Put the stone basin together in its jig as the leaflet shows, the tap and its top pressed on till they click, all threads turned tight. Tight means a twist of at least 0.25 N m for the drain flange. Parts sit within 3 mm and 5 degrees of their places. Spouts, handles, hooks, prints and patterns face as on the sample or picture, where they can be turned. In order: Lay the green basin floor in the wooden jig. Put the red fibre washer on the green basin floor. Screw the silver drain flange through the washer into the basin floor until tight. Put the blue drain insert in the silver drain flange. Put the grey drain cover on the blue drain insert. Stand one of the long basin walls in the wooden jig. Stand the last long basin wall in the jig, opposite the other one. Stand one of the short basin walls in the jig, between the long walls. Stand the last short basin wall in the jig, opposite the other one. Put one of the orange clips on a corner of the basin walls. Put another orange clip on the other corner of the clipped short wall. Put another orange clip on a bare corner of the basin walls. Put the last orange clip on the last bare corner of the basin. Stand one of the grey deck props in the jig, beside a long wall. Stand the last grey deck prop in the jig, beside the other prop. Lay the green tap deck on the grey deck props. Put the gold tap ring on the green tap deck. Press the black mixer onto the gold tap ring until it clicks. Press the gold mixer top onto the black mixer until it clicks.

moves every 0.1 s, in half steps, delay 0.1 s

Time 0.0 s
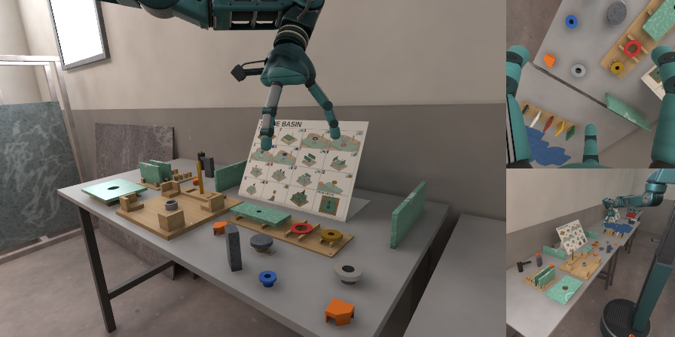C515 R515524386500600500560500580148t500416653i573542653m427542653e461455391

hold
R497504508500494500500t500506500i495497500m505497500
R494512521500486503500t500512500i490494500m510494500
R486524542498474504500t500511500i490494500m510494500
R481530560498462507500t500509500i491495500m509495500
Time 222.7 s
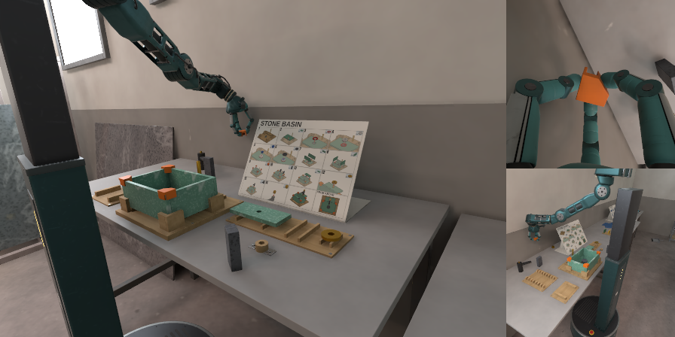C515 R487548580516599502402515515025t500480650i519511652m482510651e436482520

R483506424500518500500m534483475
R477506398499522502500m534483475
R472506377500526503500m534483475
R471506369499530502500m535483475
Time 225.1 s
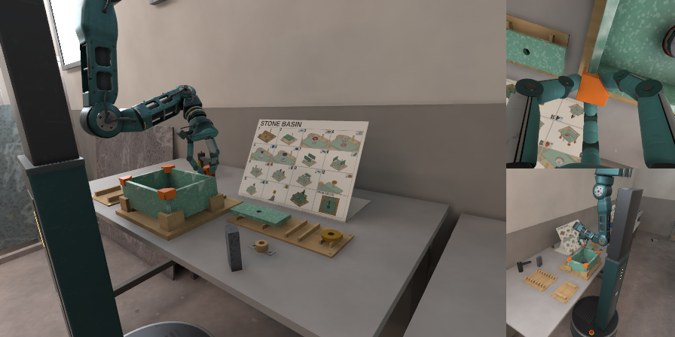C515 R462559469512599489448515584025t500480651i519511652m482510651e398515446

R502502501502500504500t501524486m535485475
R504502501504500508500t501524486m535485475
R504502501507498510500t501524486i463479469m535485475
R506502499506498509500t501524486m535485475
R503506500504500505500t501524486m535485475
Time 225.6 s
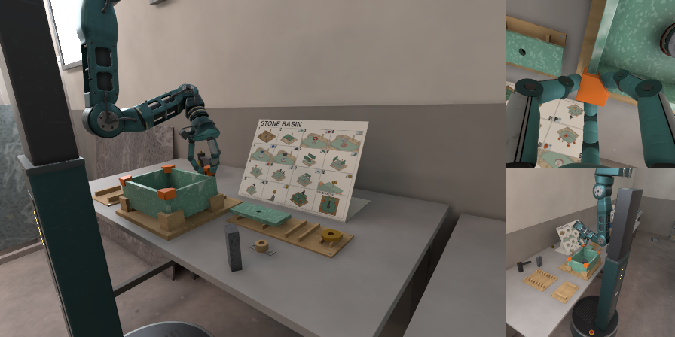C515 R463560469506600493446509584025t500480650i519511652m482510651e399515448

R500510500t501524486i464479470m535485475
R499512502t501524486m535485475
R500512500t501524486m535485475
R500512500i463479470m535485476
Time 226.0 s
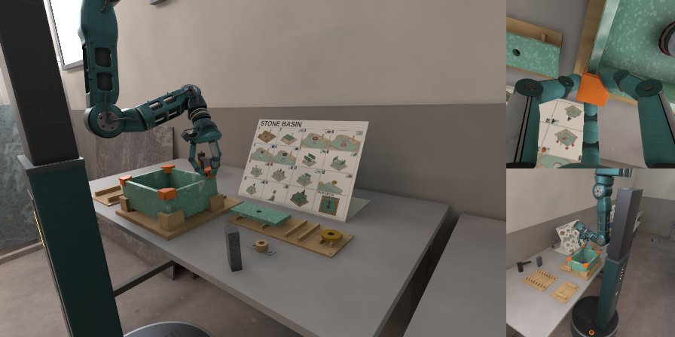C515 R463562469505600494446508584025t500480650i519511651m482510651e398515448

R500512500t501524487i463479470m535485476
R500510500t501524487m535485476
R500514500t501524487i464479471m535485476
R500518500t501524487m535485476
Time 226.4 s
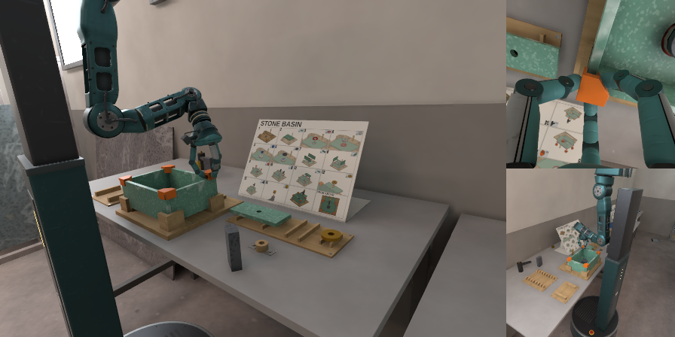C515 R463563469506600494446508584025t500480650i519511651m482510651e398515448

R500518500t501524487m535485476
R500518500t501524487i463479470m535485476
R498518499t501524487m535485476
R498518499t501524487i464479471m535486476
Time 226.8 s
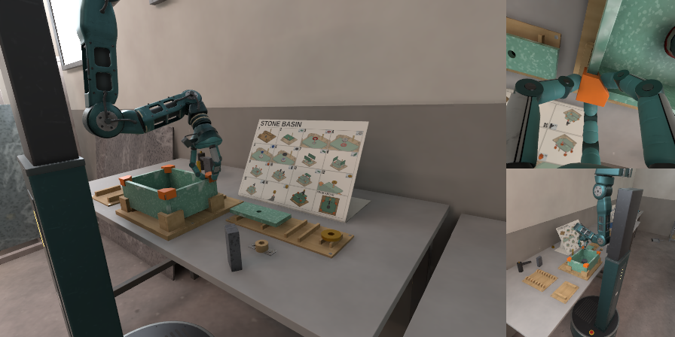C515 R463566469506600494446508584025t500480650i519511651m482510651e398515448

R500520500t501524487m535486476
R500520500t501524487m535486476
R500522500t500526485i465480474m533481475
R500500500
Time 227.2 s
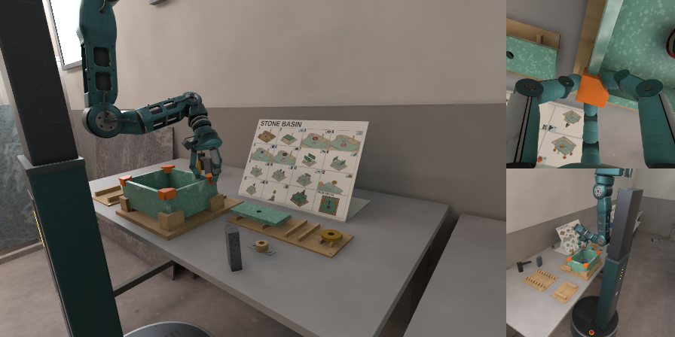C515 R463567469506600494446508584025t500480650i519511651m483510650e398515448

hold
hold
hold
hold
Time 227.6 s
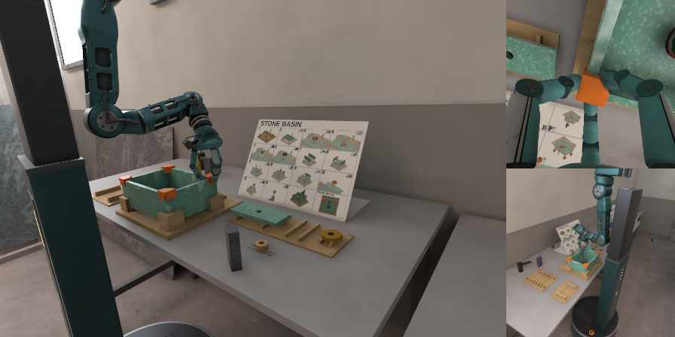C515 R463567469505600494446508584025t500480650i519511651m483510651e398515448

hold
Rt500514494i480489490m519489490
R500500500t500499500i499500500m501500500
Ri501500500m499500500
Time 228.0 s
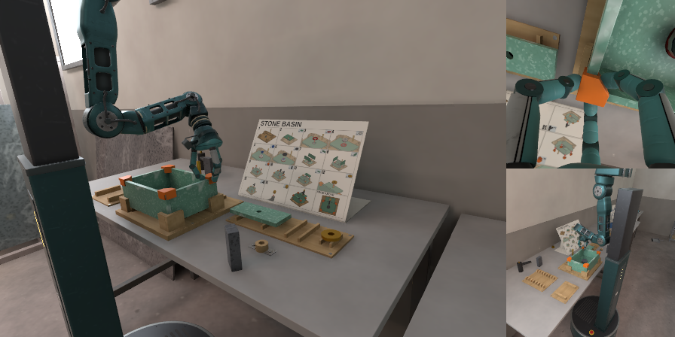C515 R463566469505600494446508584026t500480651i520511651m482510651e398515448

Rt500499500i501500500m499501500
Rt500499500i501500500m499501500
Rt500498500i501501500m499501500
Rt500494500i504502500m495503500
Rt500493501i505503500m493504501
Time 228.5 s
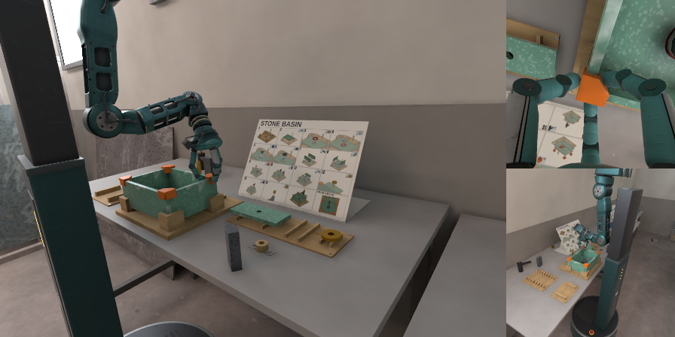C515 R463567469505600494446508584031t500477651i522513652m480512651e398515448

Rt500495501i504502500m495503501
hold
hold
R500480500t500499500
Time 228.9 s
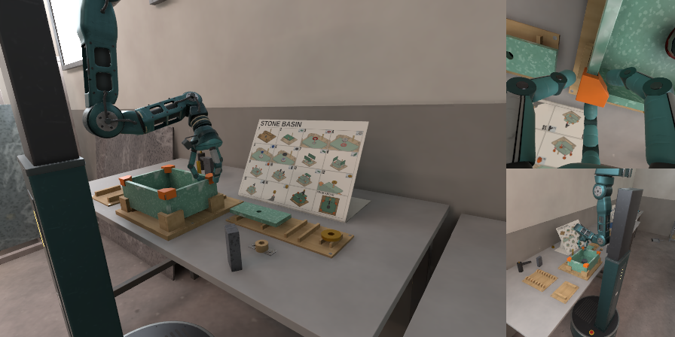C515 R463567469505600494446508584043t500471652i526515652m474515652e398515448

R501464496t500504499i494497498m506496498
R505460479502502501500t500500501i499500500m501500500
R511466454502506504500t500505499i493496498m508496498
R518480427502510504500t500498501i502501501m498501501
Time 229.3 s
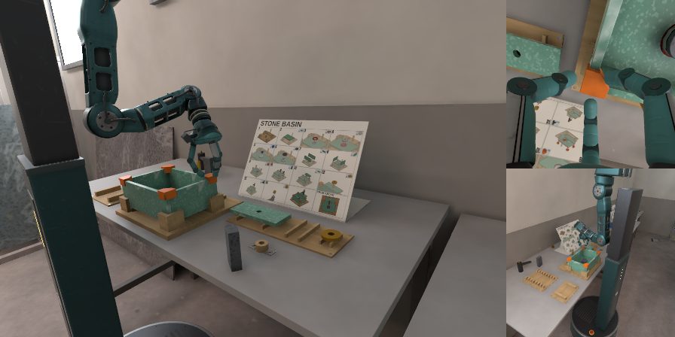C515 R463561468505600494447507584038t500472652i523514651m477513651e398515448

R522496407504510505500i502501501
R524506397504512505500
R527508394502512504500
R528508392502512504500
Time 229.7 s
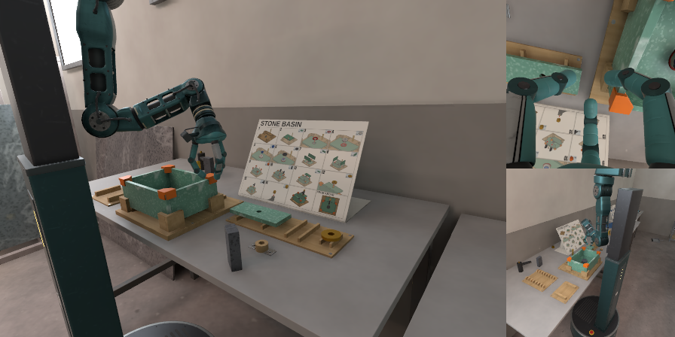C515 R468559447500600498454502589041t500471653i525514652m476514652e397515456

R528508392502512504500
R527510394502512504500
R527510394502512504500
R528510392502512504500
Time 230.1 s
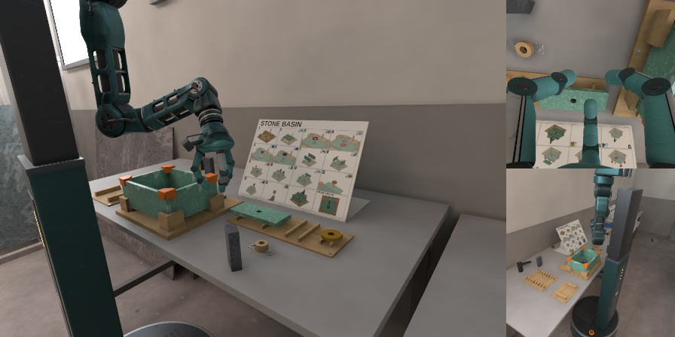C515 R473560428497600500461499592041t500471653i525514652m475514652e405516458

R527508394502512504500
R526508395501512506500
R525508400501512506500
R523508413502510504500
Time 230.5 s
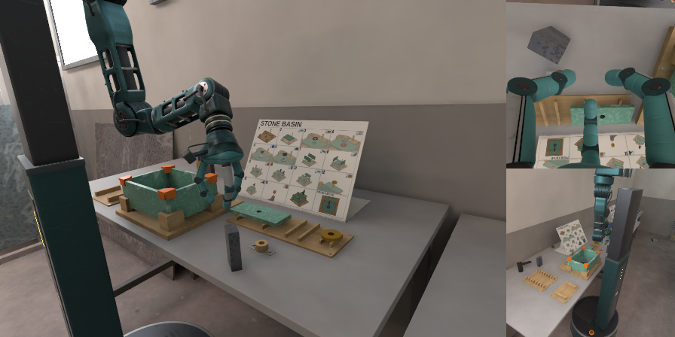C515 R479563403493600504470495595041t500471653i525514652m475514652e423515448

R518510430502508504500
R511520454
R505526476
R502520494
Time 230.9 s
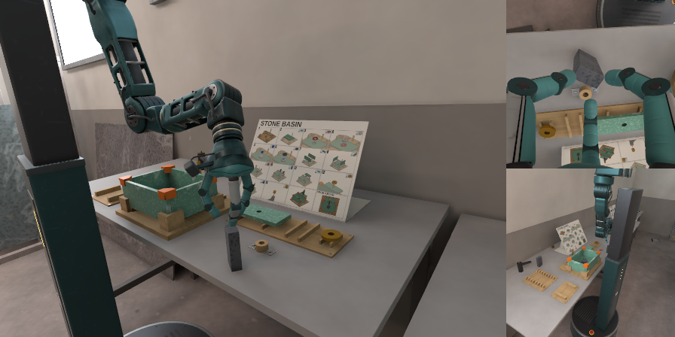C515 R482565390491599506475492596041t500471653i525514652m475514652e430513442

hold
hold
hold
R500516500500502500500
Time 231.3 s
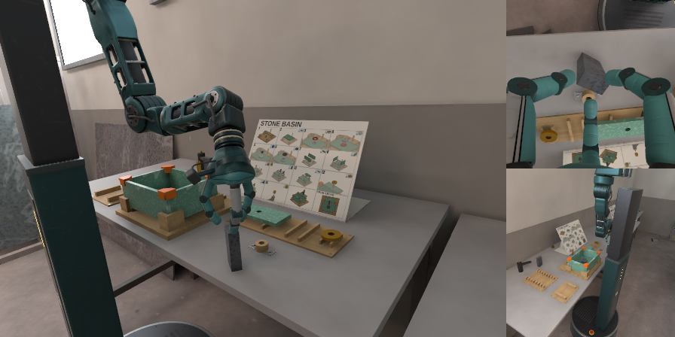C515 R482568389491599505475493596041t500471653i525514652m475514652e430513442

R500532500500504500500
R500538503
R500534503500502500500
R500522503
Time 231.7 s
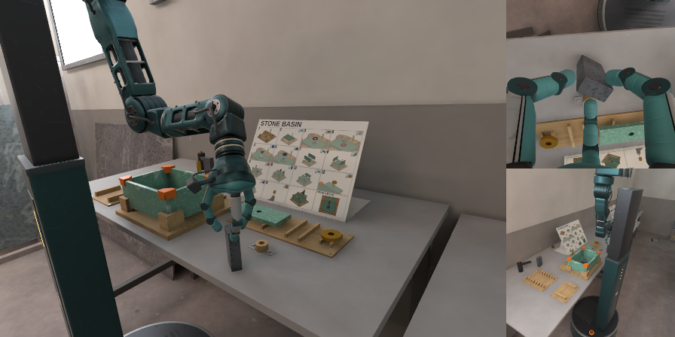C515 R483574389491599505476493597041t500471653i525514652m475514652e430513442

hold
hold
hold
Rt500506500i496498500m505497500
Rt500512500i491495500m509495500
